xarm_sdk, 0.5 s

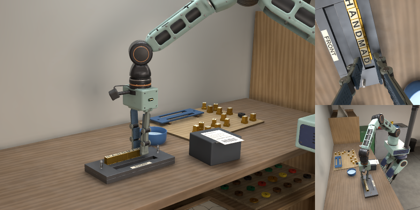R 468 402 850, 0 -1 -100, 100 1 0, 27. Base. Camera -521 1166 1298, 74 -62 -25, -64 -77 2
arm.set_servo_cartesian([468.1, 402.2, 850.3, -179.8, 0.4, 90.7])
arm.set_gripper_position(168)
base.move(0.0, 0.0, 0.0)

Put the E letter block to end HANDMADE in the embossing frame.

arm.set_servo_cartesian([469.4, 398.6, 875.4, -180.0, 0.2, 90.2])
arm.set_gripper_position(173)
base.move(-0.1, 0.1, 0.0)
